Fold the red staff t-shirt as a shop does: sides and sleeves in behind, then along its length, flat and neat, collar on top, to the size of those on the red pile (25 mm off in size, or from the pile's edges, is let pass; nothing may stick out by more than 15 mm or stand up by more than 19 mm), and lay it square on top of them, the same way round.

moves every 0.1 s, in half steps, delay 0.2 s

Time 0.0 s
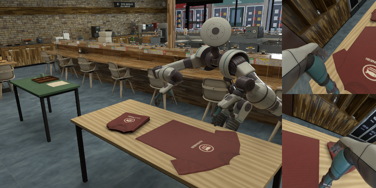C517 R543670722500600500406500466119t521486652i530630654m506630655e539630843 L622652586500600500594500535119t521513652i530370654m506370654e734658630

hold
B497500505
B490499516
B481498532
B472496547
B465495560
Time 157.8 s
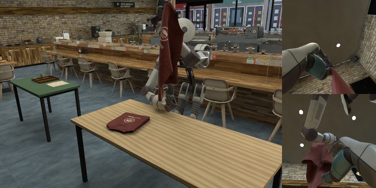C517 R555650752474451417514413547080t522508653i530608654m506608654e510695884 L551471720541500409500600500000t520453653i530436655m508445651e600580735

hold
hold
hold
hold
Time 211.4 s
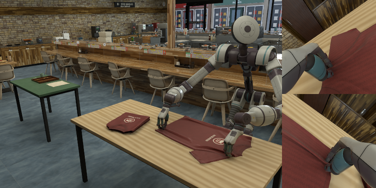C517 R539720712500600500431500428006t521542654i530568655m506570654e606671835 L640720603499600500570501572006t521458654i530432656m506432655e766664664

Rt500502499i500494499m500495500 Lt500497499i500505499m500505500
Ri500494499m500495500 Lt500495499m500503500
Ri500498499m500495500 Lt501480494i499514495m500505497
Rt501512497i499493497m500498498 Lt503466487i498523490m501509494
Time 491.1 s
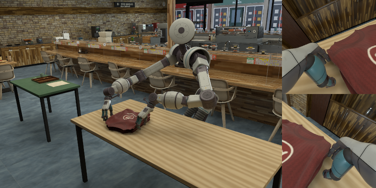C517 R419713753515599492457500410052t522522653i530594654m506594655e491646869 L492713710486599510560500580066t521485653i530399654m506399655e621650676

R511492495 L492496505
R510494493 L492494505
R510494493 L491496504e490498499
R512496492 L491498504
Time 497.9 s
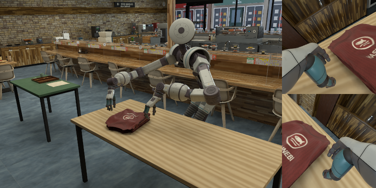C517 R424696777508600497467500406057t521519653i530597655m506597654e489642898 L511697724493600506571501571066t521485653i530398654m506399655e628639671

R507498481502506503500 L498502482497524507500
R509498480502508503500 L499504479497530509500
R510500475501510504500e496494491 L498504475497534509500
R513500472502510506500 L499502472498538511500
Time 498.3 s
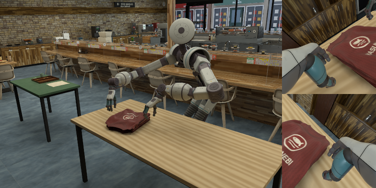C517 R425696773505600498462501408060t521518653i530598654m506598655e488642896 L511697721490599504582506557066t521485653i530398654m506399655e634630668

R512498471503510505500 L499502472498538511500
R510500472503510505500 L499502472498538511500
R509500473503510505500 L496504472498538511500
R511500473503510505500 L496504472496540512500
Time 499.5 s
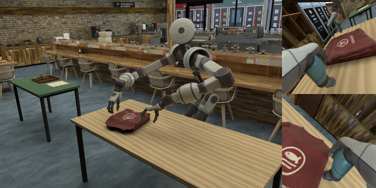C517 R431696757495600504444501417060t521518653i530598654m506598655e488642885 L508699705475596509594527480066t521485653i530398654m506399655e645604664

R505500490501504502500 L497500488498514504500
R503500491501504502500 L497502488498514504500
R505502490501504502500 L500504488498514504500
R503500491501504502500 L498502489498512504500
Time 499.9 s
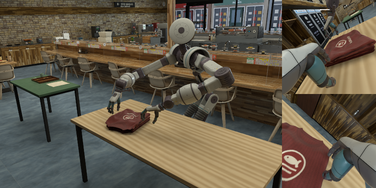C517 R433695755494600504441500419060t521518653i530598654m506598655e488642883 L508699702473596511590529469066t521485653i530398654m506399655e645604664

R503500493 L499500496498510501500
hold
L500500500
hold
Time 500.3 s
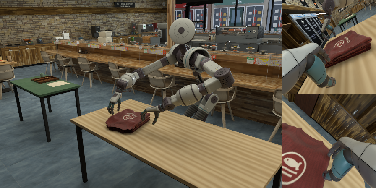C517 R433696753493600505440500420060t521518653i530598654m506598655e488642881 L508699701472595512588530463066t521485653i530398654m506399655e644605664

hold
R500502500
R500504500
R503508501
R503510501
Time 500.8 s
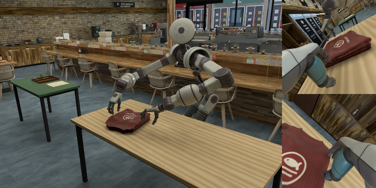C517 R433696754493600505440500420060t521518653i530598654m506598655e488642881 L508699701472595512588530463066t521485653i530398654m506399655e644605664

R501512502
R499514503
R501516502
R501516502
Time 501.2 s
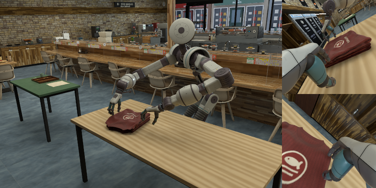C517 R433699754493600505440500420060t521518653i530598654m506598655e488644881 L508699701472595512588530463066t521485653i530398654m506399655e644605664

R498514501
R497514502
R497516502
R497516502
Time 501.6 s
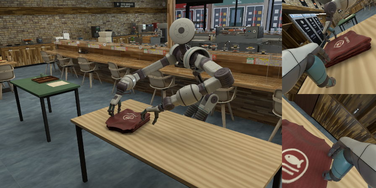C517 R433702754493600505440500420060t521518653i530598654m506598655e489645881 L508699701472595512588530463066t521485653i530398654m506399655e644605664

R497516502
R497514502
R497514502
R497510502
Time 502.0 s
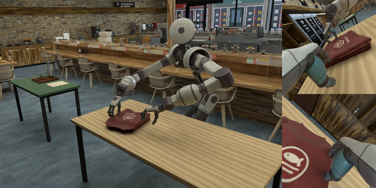C517 R432705755493600505440500420060t521518653i530598654m506598655e490647881 L508699701472595512588530463066t521485653i530398654m506399655e644605664

R497508502
R497506502
hold
R498502501
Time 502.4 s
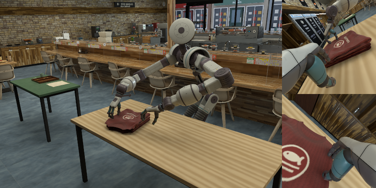C517 R432707755493600505440500420060t521518653i530598654m506598655e490647881 L508699701472595512588530463066t521485653i530398654m506399655e644605664

R498502501
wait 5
R498496501
R498490501
R498482501m500501499e492486503
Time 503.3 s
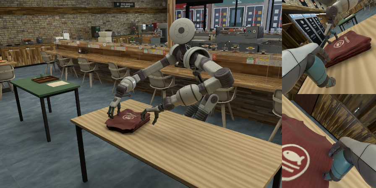C517 R431707755493600505440500420060t522518653i530598654m506598655e490647881 L508699701472595512588530463066t521485653i530398654m506399655e644605664

R500478500
R500476500m500501500
R501478502m500500501
R501476502
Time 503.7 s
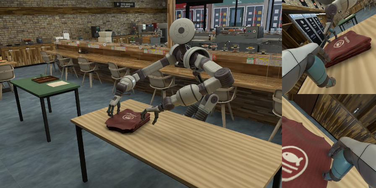C517 R431703756493600505440500420060t522518653i530598654m506599654e489645882 L508699701472595512588530463066t521485653i530398654m506399655e644605664

R502476503m500499500
R503478505
R503478505
R502482503
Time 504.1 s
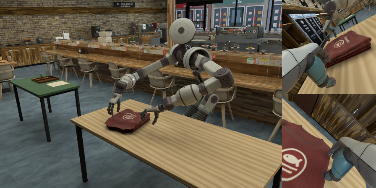C517 R432698756493600505440500420060t522518653i530598654m506598654e488643883 L508699701472595512588530463066t521485653i530398654m506399655e644605664

R502486503
hold
hold
hold
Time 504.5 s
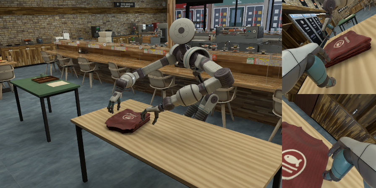C517 R432695757493600505440500420060t522518653i530598654m506598654e488642884 L508699701472595512588530463066t521485653i530398654m506399655e644605664

R503502501
R505502504
R507502507
R508504509
R511506510
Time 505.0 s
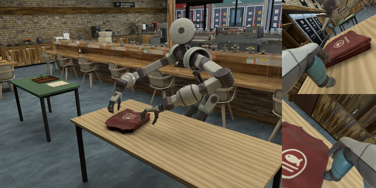C517 R434695758493600505440500420060t522518653i530598654m506598654e488643885 L508699701472595512588530463066t521485653i530398654m506399655e644605664

R512508511
R513510513
R512512514e501500516
R512514514
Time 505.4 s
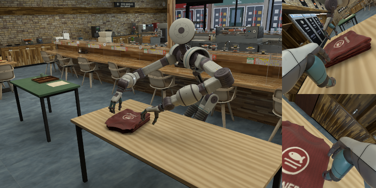C517 R436697760493600505440500420060t522518653i530598654m506598654e489644888 L508699701472595512588530463066t521485653i530398654m506399655e644605664

R512514511
R510518512
R508518512
R504518507
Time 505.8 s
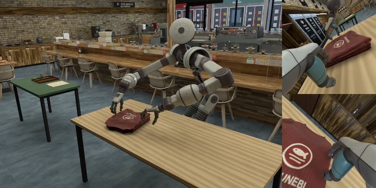C517 R438700763493600505440500420060t522518653i530598654m506598654e489645892 L508699701472595512588530463066t521485653i530398654m506399655e644605664

R502520503
R498520501
R497520502
R497516502
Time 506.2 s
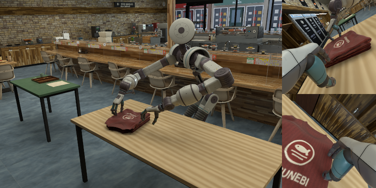C517 R439704764493600505440500420060t522518653i530598654m506598654e490647893 L508699701472595512588530463066t521485653i530398654m506399655e644605664

R497514502
R497510502
R498508501
R498506501
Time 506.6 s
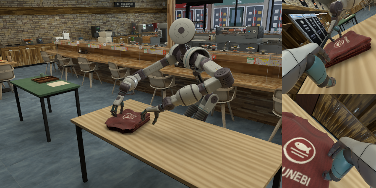C517 R438707764493600505440500420060t522517653i530598654m506598654e491648892 L508699701472595512588530463066t521485653i530398654m506399655e644605664

R498506501
hold
hold
hold
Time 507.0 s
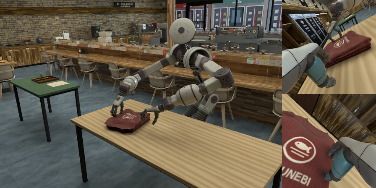C517 R438708764493600505440500420060t522518653i530598654m506598654e491649892 L508699701472595512588530463066t521485653i530398654m506399655e644605664

Rt499500500
R500498500
R500494500
R498486501
R498480501t499500501
R497476499
R499476498
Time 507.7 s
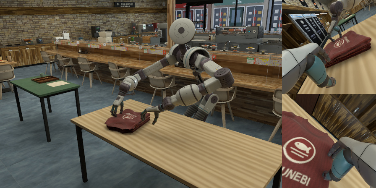C517 R438706765493600505440500420060t521518653i530598654m506598654e491648893 L508699701472595512588530463066t521485653i530398654m506399655e644605664

R497474499t501500499e491482501
R496476498t501500499
R493474497
R493476497
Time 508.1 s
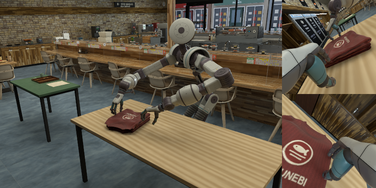C517 R437700765493600505440500420060t521518653i530598654m506598654e489645893 L508699701472595512588530463066t521485653i530398654m506399655e644605664

R492478498
R494486499
R494490499
hold
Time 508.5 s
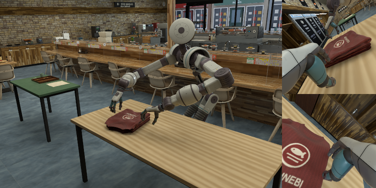C517 R436696764493600505440500420060t521517653i530598654m506598654e488643892 L508699701472595512588530463066t521485653i530398654m506399655e644605664

hold
hold
R496500505500496500500
R492498510497490499500
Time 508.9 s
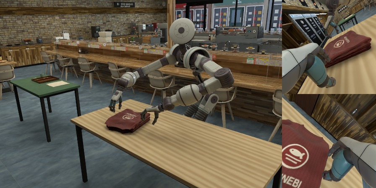C517 R435695764493600505440500420060t521517653i530598654m506598654e488643892 L508699701472595512588530463066t521485653i530398654m506399655e644605664

R485498517494486499500
R484498523493482500500
R480498528492478498500
R477496527492476498500
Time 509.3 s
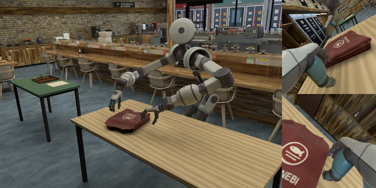C517 R433694767493600501448497415060t522517653i530598654m506598654e488642896 L508699701472595512588530463066t521485653i530398654m506399655e644605664

R477496527492476498500
R477498527492478498500
R477498527492478498500
R477496527492478498500
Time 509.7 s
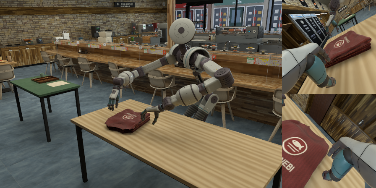C517 R427694773494600494465492407060t522517653i530598654m506598654e489641902 L508699701472595512588530463066t521485653i530398654m506399655e644605664

R479496526492478498500e499496510
R481500522493478497500
R483498518494484499500
R489500512496488498500
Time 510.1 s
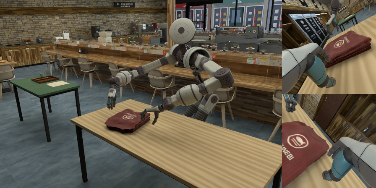C517 R423693777497599488479488403060t522517653i530598654m506598654e489641905 L508699701472595512588530463066t521485653i530398654m506399655e644605664

hold
R498500501500498500500
hold
hold
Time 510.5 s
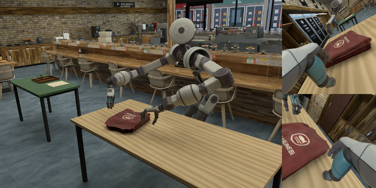C517 R422693779498599486485486402060t522517653i530598654m506598654e489641904 L508699701472595512588530463066t521485653i530398654m506399655e644605664

R499502503500498500500
R498504508497494499500
R499504513497488499500
R496506517497484499500
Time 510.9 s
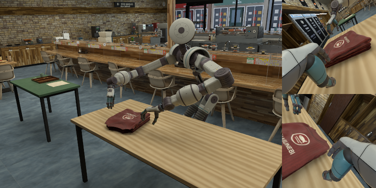C517 R422693780498599485487485402060t522517653i530598654m506598654e489642904 L508699701472595512588530463066t521485653i530398654m506399655e644605664

R496506519494480499500
R495508522492476498500
R495508525492474498500
R495508525493474497500
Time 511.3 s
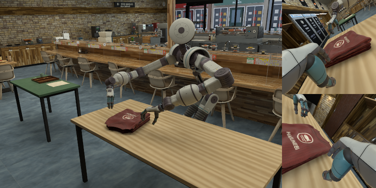C517 R421694784501598481501481402060t522517653i530598654m506598654e490644904 L508699701472595512588530463066t521485653i530398654m506399655e644605664

R493508526494474499500
R495508525494476499500
R495508525494476499500e493494478
R494508523494474499500e491490475
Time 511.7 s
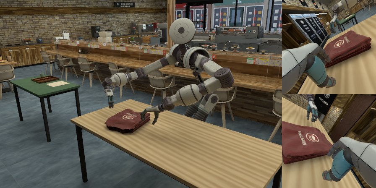C517 R420696789506597476521475405060t522517653i530598654m506598654e491646900 L508699701472595512588530463066t521485653i530398654m506399655e644605664

R494508523494474499500e492490469
R496510524496476498500
R494506520496478498500
R495508518496482498500
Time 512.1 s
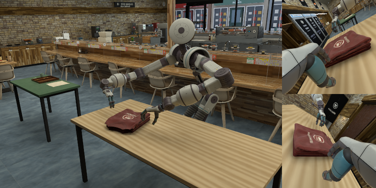C517 R419698794511596474536471411060t522517653i530598654m506598654e489644895 L507699701472595512588530463066t521485653i530398654m506399655e644605664

R498504511497486499500
R497502509500490500500
hold
hold
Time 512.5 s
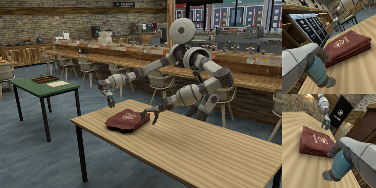C517 R419699797515595473546469417060t522517653i530598654m506598654e488642889 L508699701472595512588530463066t521485653i530398654m506399655e644605664

hold
hold
L493500504501502502500t500497500i500504500m500504500
L484500508502502503500t500493500i500507500m500507500
L474502512503502505500t500490500i500510500m500510500
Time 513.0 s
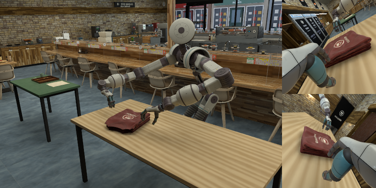C517 R419699797515595473546469417060t522517653i530598654m506598654e488642889 L507699701472595512588530462066t521485653i530399654m506399655e644605664

R500500500 L467502515503504508500t500491500i500505500m500505500
L462506518504506509500t500497500i500504500m500505500e478540503
L458506520505508511500t500497500i500504500e474546505
L459508522508508512500i500502500
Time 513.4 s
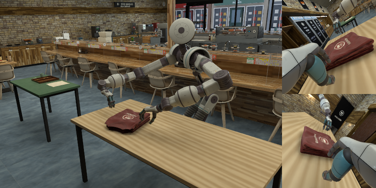C517 R419699797515595473546469417060t522517653i530598654m506598654e488642889 L500699704468593515585536460046t521475653i530408654m506409655e640612665

L463510520507508510500t501488498i500507499m500504499
L468512516505508511500t500499500i500500501m500501500
L471510514506508513500i500500501
L479514511506506513500
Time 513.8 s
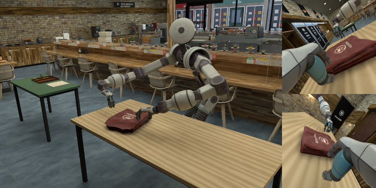C517 R419699797515595473546469417060t522517653i530598654m506598654e488642889 L493701708462590521579543457035t522468653i530413654m506412654e636624667

L482514509506504513500
L487516509508504512500
L490522507508502512500
L493522504506500513500
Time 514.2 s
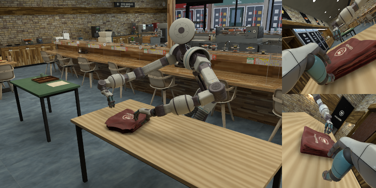C517 R419699797515595473546469417060t522517653i530598654m506598654e488642889 L488703711455585527573552456040t521472653i530411655m506412655e636637671

L497522502505498511500e515566533
L498516501505498508500e512558530
L500514500503500505500e508542523
L499506498502500503500
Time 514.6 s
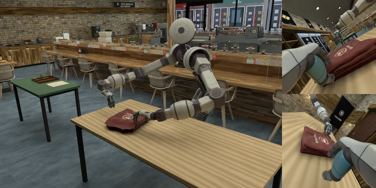C517 R419699797515595473546469417060t522517653i530598654m506598654e488642889 L487708712448580531568561459041t521472653i530412655m506412655e639650678

hold
hold
hold
hold
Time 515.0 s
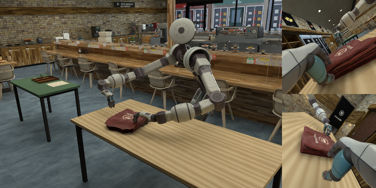C517 R419699797515595473546469417060t522517653i530598654m506598654e488642889 L486709712447578532567562460041t521472653i530412655m506412655e640653680

hold
Lt500499500i500502500
L498502501t500496500i500506500m500504500
L495502503501500502500t500492500i500509500m500507500e500518512
L495502503502500503500t500490500i500510500m500510500e502528518
L497502502502500503500t500489500i500507499m500511500e504528517
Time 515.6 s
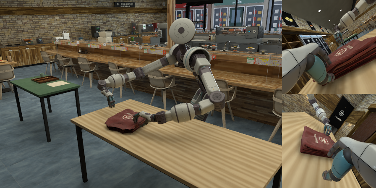C517 R419699797515595473546469417060t522517653i530598654m506598654e488642889 L486709712447578532567562460032t521469653i530417655m506416655e639655680

L497502502502500503500t500496500i500507499m500505500
L495500503502500503500t500496500m500505500
L495500503t500495498i500504499m500502499
L495502503499500498500t502482494i500511496m500507497
